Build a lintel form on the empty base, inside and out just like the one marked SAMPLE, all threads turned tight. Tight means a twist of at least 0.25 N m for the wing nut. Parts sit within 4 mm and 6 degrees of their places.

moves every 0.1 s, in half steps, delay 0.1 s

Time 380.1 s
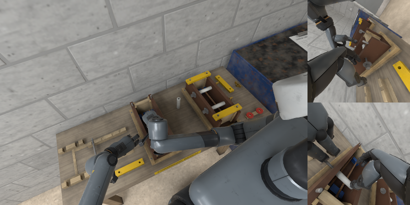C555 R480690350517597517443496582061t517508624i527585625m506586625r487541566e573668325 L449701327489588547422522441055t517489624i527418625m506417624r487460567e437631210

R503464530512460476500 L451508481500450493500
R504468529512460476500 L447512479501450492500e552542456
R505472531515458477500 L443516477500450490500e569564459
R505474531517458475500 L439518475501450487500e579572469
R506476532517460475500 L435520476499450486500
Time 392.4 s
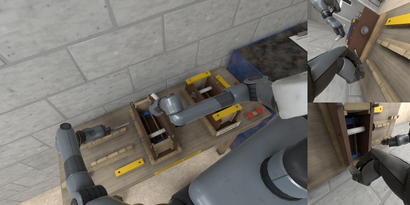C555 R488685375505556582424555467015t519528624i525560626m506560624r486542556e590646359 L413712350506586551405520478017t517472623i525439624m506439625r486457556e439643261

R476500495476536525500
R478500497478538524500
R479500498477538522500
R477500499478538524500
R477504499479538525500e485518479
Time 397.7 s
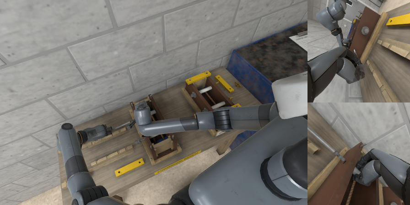C555 R466711376519597514460495591015t518528624i525560625m506560624r486542556e557657334 L415712351507585552405522478017t517472623i525439624m506440624r486457556e439644261

L504498499
L504498499500500503500
Rt503531488 L503498500500500503500
L500498500500500503500
L500498500
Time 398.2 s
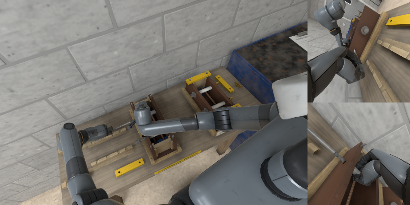C555 R466711376519597514460495591016t517528624i525560625m506560624r486542556e557657334 L415712351505586551405519477017t517472623i525439624m506440624r486457556e439645259

hold
L502498499
hold
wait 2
Lt502471489
L504498502500500500500
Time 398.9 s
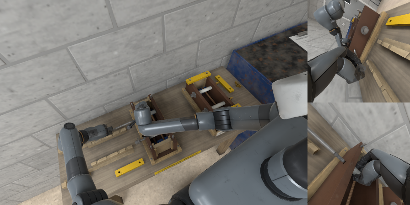C555 R466711376519597514460495591016t517528624i525560625m506560624r486542556e557657334 L415712351504586551405519477017t517472623i525439624m506440624r486457556e439645258

R502498499500498500500 L508498501
L511498502
R502500499498498501500 L511498505
L512498506500500500500
L515498507
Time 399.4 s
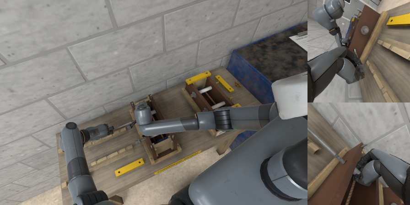C555 R467711376519597514458495591015t517528624i525560625m506560625r486542556e558658335 L417712352504586550405518476017t516474623i525440624m506441624r486457556e440645257

R502500499 L500498500t504469489i499513495m500514492
R502498499 L499498498
hold
hold
hold
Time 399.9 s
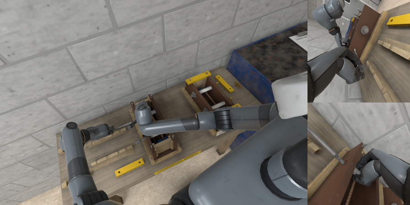C555 R467711376519597514458495591015t517528624i525560625m506560625r486542556e558658335 L417712352504586550405518476017t516474623i525441624m506441624r486457556e440645258

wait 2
L500496500
L496496498
L495498496
L494498495
L495498496
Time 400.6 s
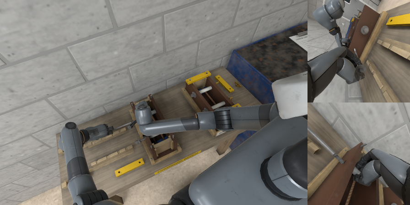C555 R467711376519597514458495591015t517528624i525560625m506560625r486542556e558658335 L416712351504586550405518477017t516474623i525440624m506441624r486457556e439645258

L495498496
hold
hold
L500498500
hold
Lt505468488m500514493
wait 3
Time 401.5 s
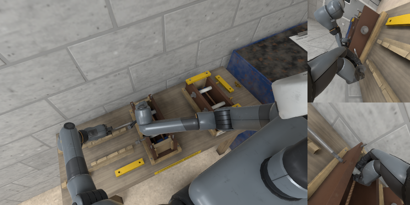C555 R467711376519597514458495591015t517528624i525560625m506560625r486542556e558658335 L415712351504586550405518476017t516473623i525440624m506441624r486457556e439645258

hold
L503498500500498500500
L504500499500496500500
L504500499500496500500
Rt505531488 L504498499500496500500
L503498500500496500500
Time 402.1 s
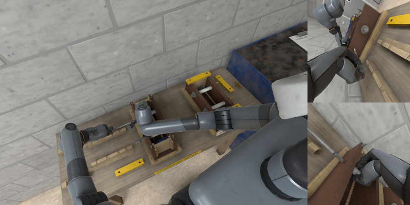C555 R467711376519597514458495591015t517528624i525560625m506560624r486542556e558658335 L416712351502586550405518474017t516473623i525440624m506441624r486457556e439646256

L502498499
L502498499
hold
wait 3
L503498500
L506498501
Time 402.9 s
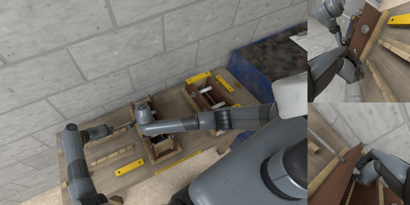C555 R467711376519597514458495591015t518528624i525560625m506560624r486542556e558658335 L416712351502586550405518473017t516473623i525440624m506441624r486457556e440646256

L508498501
L510496503
L510496503
L510498503
L511500505
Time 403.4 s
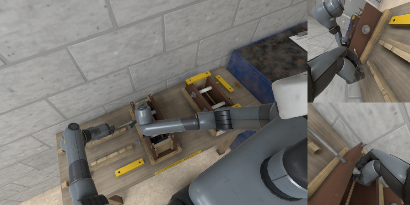C555 R467711376519597514458495591016t518528624i525560625m506560624r486542556e558658335 L418712352502586550405518473017t516473623i525440624m506441624r486457556e440647255

L511498505
L511498505
L512498503
L512498503
L510498503t506468488
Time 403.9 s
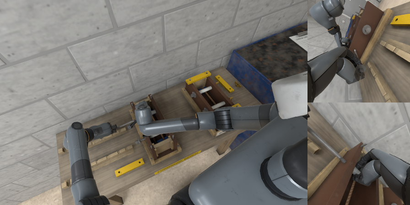C555 R467711376519597514458495591016t518528624i525560625m506560624r486542556e558658335 L421712353502586550405518473017t516473623i525440624m506441624r486457556e441648254

L510498503
L510500503
L508498504
hold
hold
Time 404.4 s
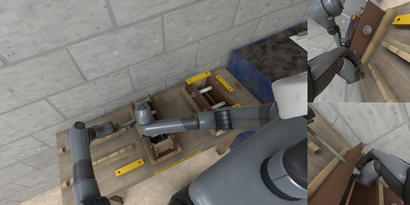C555 R467711376519597514458495591015t518528624i525560625m506560624r486542556e558658335 L423712354502586550405518473017t517473623i525440624m506441624r486457556e441648254

hold
L507498502
L518498507
L531498512
L542498516
L547498520500498500500
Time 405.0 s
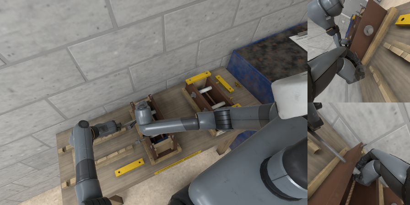C555 R467711376519597514458495591015t518528624i525560625m506560624r486542556e558658335 L429712357502586550405518473017t517473623i525440624m506441624r486457556e442650253

L550500520
L547498520
R500500500 L544498520
Rt503531488 L533498515
L522500509
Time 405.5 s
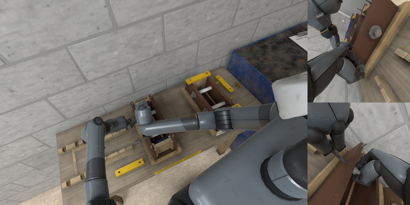C555 R467711376519597514458495591016t517528624i525560625m506560624r486542556e558658335 L441712362501587550406517472017t517473623i525440624m506441624r486457556e445652254

L510498503
L503498500
hold
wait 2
L503498500
L507498502
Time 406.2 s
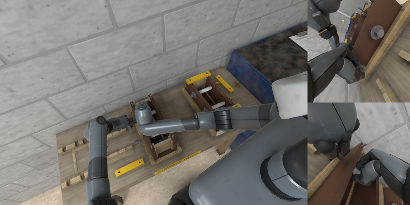C555 R467711376519597514458495591015t517528624i525560625m506560624r486542556e558658335 L442712362501587550406517472017t517473623i525440624m506441624r486457556e445653254

L510498503
L510498503
L510500503502500499500e497498500
L511500505
L511498505
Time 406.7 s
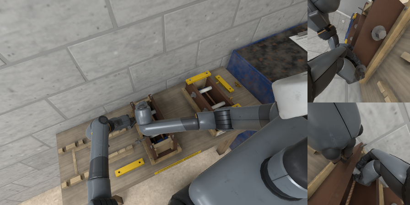C555 R467711376519597514458495591015t517528624i525560625m506560624r486542556e558658335 L444712364501586550406518472017t517473623i525440624m506441624r486457556e445653254

L511496505
L510498503
L508498501
hold
hold
